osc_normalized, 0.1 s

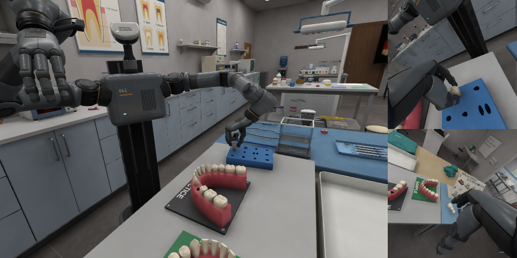R 548 -260 365, 0 0 -100, 100 0 0, 96, tips 17 -13 122, 29 106 123, 6 107 125, -18 107 121. L 488 305 68, -2 -2 -100, 61 79 -3, 9, tips 16 -27 123, 25 -61 125, 6 -44 71, -13 -40 62. Base. Camera 1055 -202 410, -83 45 -33, 49 87 -5

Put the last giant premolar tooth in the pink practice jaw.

[0.000, 0.000, 0.000, 0.000, 0.000, 0.000, -1.00, 0.000, 0.000, 0.000, 0.000, 0.000, 0.000, 0.000, 0.000, 0.000, 0.000, 0.000, 0.000, 0.002, -0.013, 0.109, 0.000, 0.001, 0.014, 1.00, 0.003, -0.012, -0.002, 0.000, 0.007, -0.002, 0.000, 0.000, -0.011, 0.000, 0.000, -0.010, 0.000, 0.000, 0.000]
